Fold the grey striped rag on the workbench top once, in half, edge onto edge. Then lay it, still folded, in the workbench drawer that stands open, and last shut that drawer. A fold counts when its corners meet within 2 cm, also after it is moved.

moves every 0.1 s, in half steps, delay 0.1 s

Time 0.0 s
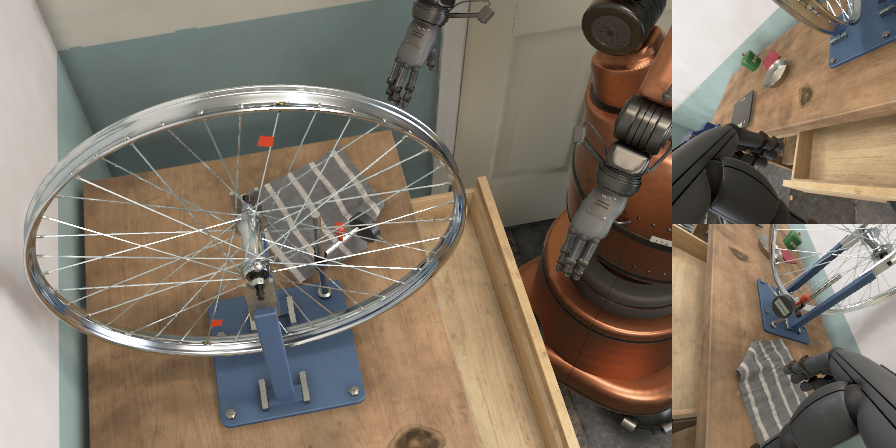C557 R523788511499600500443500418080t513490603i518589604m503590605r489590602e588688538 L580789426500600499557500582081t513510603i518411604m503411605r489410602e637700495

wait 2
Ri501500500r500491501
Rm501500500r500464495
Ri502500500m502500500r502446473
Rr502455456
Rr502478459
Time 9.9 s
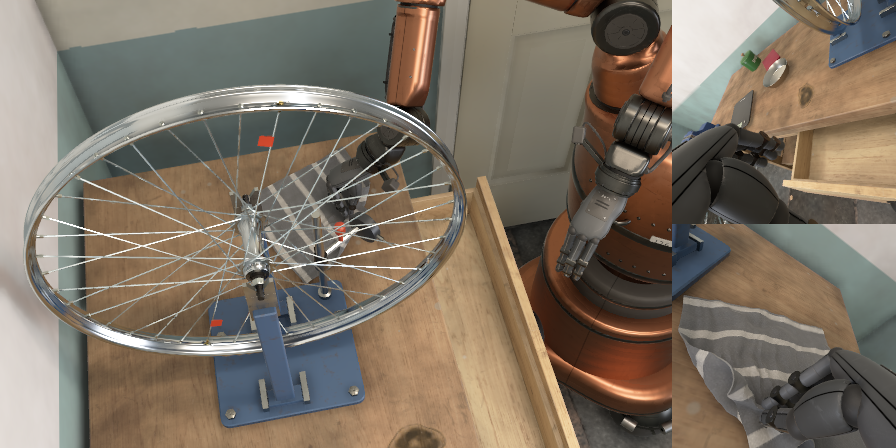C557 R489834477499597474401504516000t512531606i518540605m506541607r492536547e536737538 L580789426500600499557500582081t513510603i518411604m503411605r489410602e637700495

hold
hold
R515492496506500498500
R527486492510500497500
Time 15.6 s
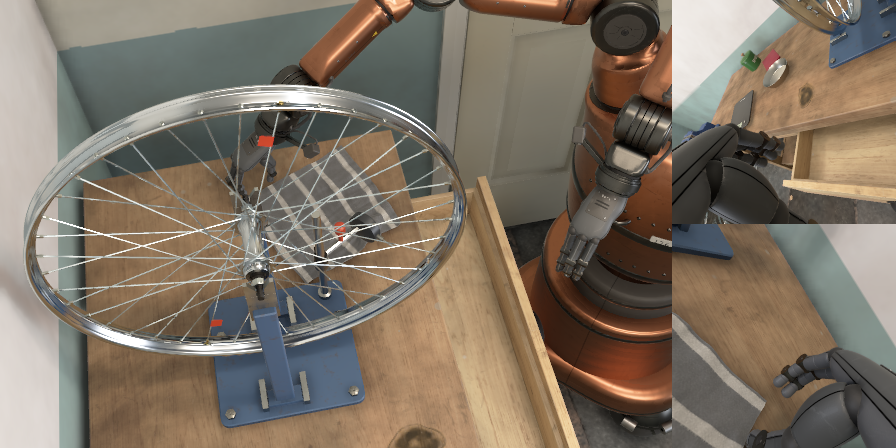C557 R448828489500600500409500458043t513512604i520567605m506567605r492533556e531754538 L580789426500600499557500582081t513510603i518411604m503411605r489410602e637700495

R498514497t500502500i500498500m500497500
R492526493500498500500t500509500i500491500m500491500
R491534495t500505499i500498500m500497499r500500499
R492534496500498500500t500504500i500497500m500496500
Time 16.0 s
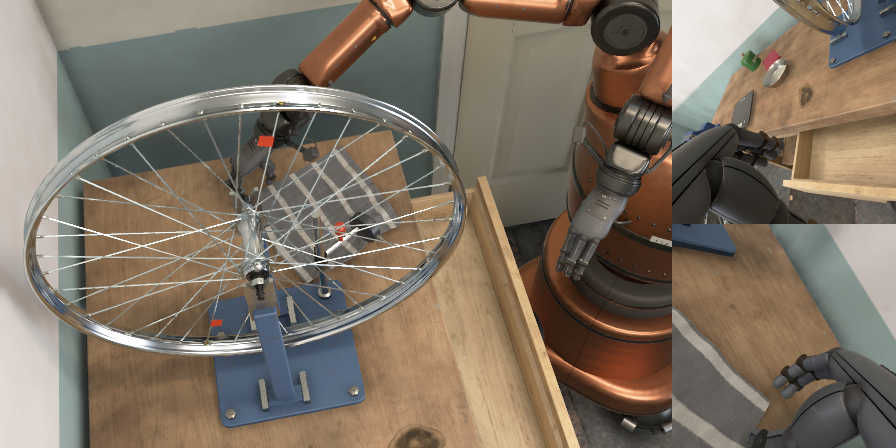C557 R446831489500600500409500458034t513516605i520562605m506562605r492533556e530759536 L580789426500600499557500582081t513510603i518411604m503411605r489410602e637700495

R498530497t500503500i500496500m500495500
R500524497i500496500m500496500
R500514500t500504500i500496500m500495500r500500501
R500506500t500504500i500496500
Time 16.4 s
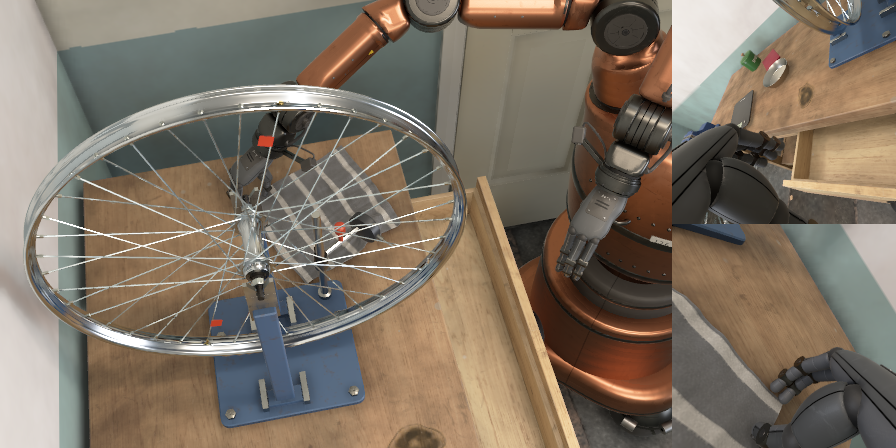C557 R445837488500600500410500457026t513519604i520559605m505557605r492533555e530764535 L580789426500600499557500582081t513510603i518411604m503411605r489410602e637700495

Rt500504499i500498500m500498500
Rt501511498i499495499m500495499r500500498
Rt501517495i499492498m499492497
hold
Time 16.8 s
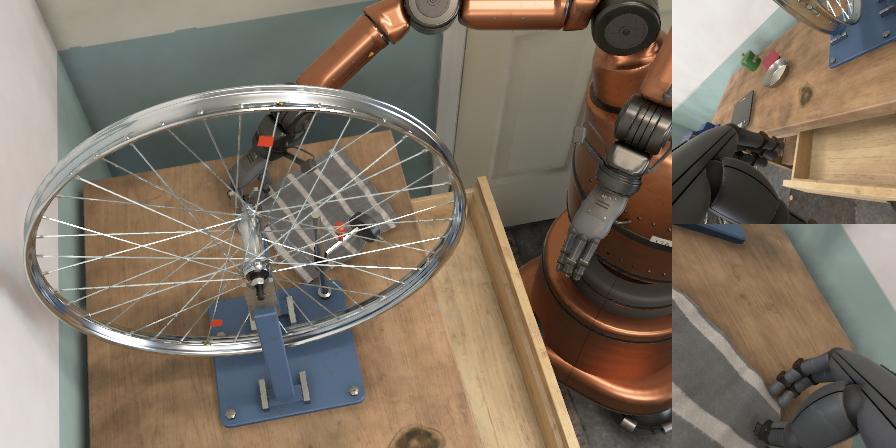C557 R445838488500600500410500457016t513525603i520555605m505553604r492533555e530764534 L580789426500600499557500582081t513510603i518411604m503411605r489410602e637700495

Rt501509498m500495499r500500497
Rt500500501i500499500m500499501
Rt500496502m500501501
Rt499496502i500500501m500501501r500500498
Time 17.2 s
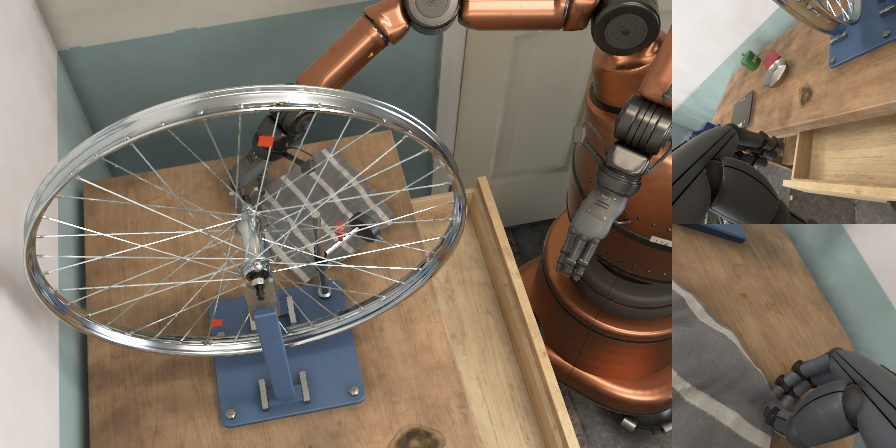C557 R445838488500600500410500457001t514535601i519550604m505548603r492533552e530764535 L580789426500600499557500582081t513510603i518411604m503411605r489410602e637700495

Rt499496502r500500498
Rt499496501i500501501m500501501r500501499
Rt500496501
Rt500501500i500499500m500499500r500501501
R504502502t501507498i500496499m500496499
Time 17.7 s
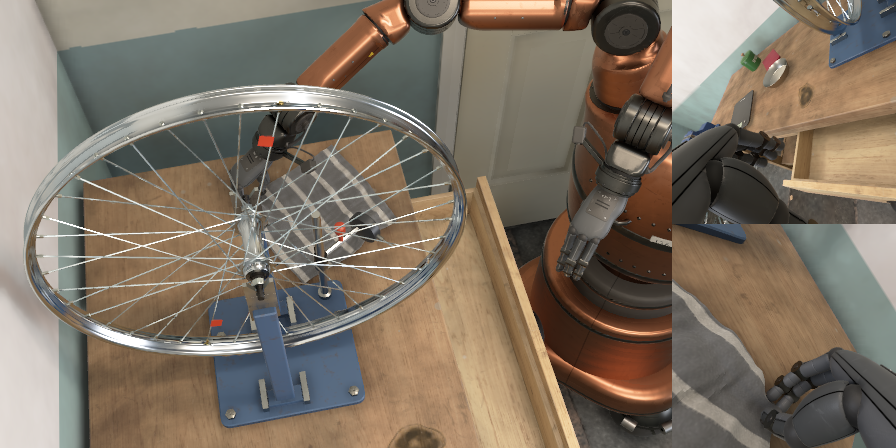C557 R445838488500600500410500457005t513531603i519550604m505549604r492534550e530764535 L580789426500600499557501582081t513510603i518411604m503411605r489410602e637700495

R505502504t501512496i500494498m500494498r500501499
R506502505i499494498m500494498r500501498
R506500505t501509497
R505500504i499495499r500501498
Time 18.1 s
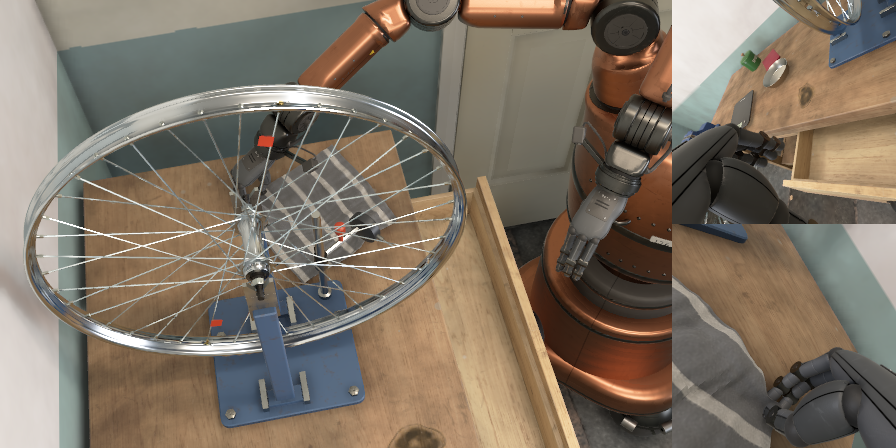C557 R446838489500600500410500457000t514535602i519547604m505546603r492535549e530763535 L580789426500600499557500582081t513510603i518411604m503411605r489410602e637700495

R506502501m500495498r500501498
R507502502t501509496i500494498
R505500504m499494498
R502498503i499494498m499494498
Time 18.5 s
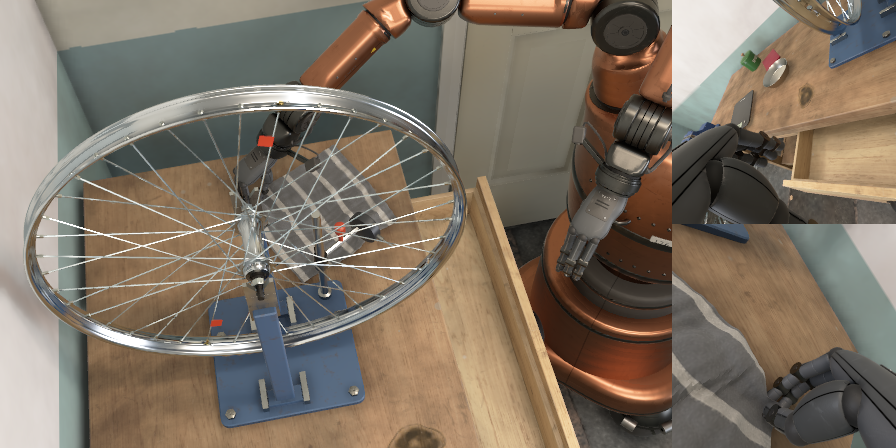C557 R447838489500600500410500457000t514536602i520547604m505546604r492536547e530761536 L580789426500600499557500582081t513510603i518411604m503411605r489410602e637700495

R501488502
R505474504t500510496
R508464504i499494498
R508462507
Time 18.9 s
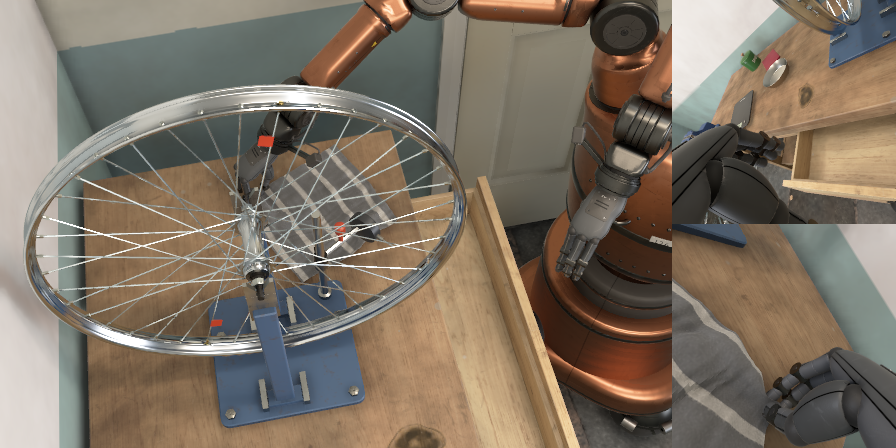C557 R448834490500600500410500457000t514536602i519547604m505544603r492536547e530759538 L580789426500600499557500582081t513510603i518411604m503411605r489410602e637700495

R506470505m500496498
Ri499493498
hold
hold
